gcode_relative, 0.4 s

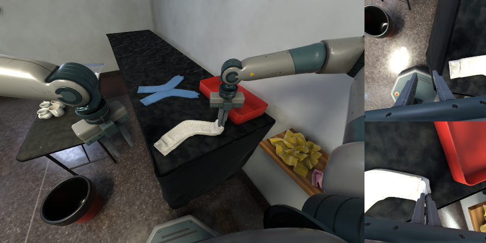R 509 -312 59, -2 -6 -100, -33 -94 7, 5. L 437 118 122, 5 -6 -100, 54 -84 8, 43. Base. Head -14 46. Camera 133 -21 523, 67 -17 -72, -25 -97 0

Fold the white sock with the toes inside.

T1 G91 G1 X9.7 Y37.4 Z16.8 A-5.9 B1.8 C1.7 S6.8
